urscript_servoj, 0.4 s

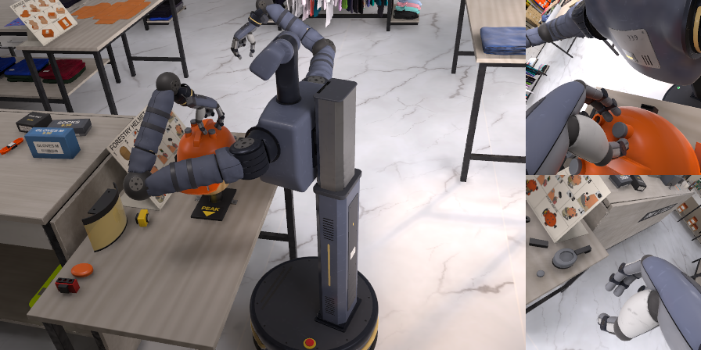R joints 98 74 -65 79 106 -91 -30, 512 -459 327, 0 0 -100, 76 64 0, 33, tips 15 23 124, 24 70 125, 7 71 125, -10 40 66, -21 40 59. L joints 79 41 -32 126 131 -98 -17, 278 122 336, 1 -4 -100, 43 90 -3, 33, tips 15 -23 124, 23 -71 125, 6 -70 126, -10 -41 64, -22 -39 56. Torso joints 594. Base. Camera -665 1247 1163, 46 -67 -58, -86 -50 -9
servoj([1.7049, 1.2843, -1.1289, 1.3720, 1.8488, -1.5899, -0.5193]) # right
rq_move(168) # right
set_thumb([0.015, 0.023, 0.124]) # right
set_index([0.024, 0.070, 0.125]) # right
set_middle([0.007, 0.071, 0.125]) # right
set_ring([-0.010, 0.040, 0.066]) # right
set_little([-0.021, 0.040, 0.059]) # right
servoj([1.3857, 0.7107, -0.5638, 2.1950, 2.2890, -1.7033, -0.3017]) # left
rq_move(167) # left
set_thumb([0.015, -0.023, 0.124]) # left
set_index([0.023, -0.071, 0.125]) # left
set_middle([0.006, -0.070, 0.126]) # left
set_ring([-0.010, -0.041, 0.064]) # left
set_little([-0.022, -0.039, 0.056]) # left
set_torso([0.594])
set_base([0.000, 0.000, 0.0000])

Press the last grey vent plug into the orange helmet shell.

rq_move(169) # right
set_thumb([0.016, 0.022, 0.124]) # right
servoj([1.4757, 0.6892, -0.5696, 2.1281, 2.3372, -1.7253, -0.2770]) # left
set_middle([0.006, -0.070, 0.125]) # left
set_ring([-0.010, -0.040, 0.066]) # left
set_little([-0.021, -0.039, 0.059]) # left
set_base([0.000, 0.000, -0.0003])
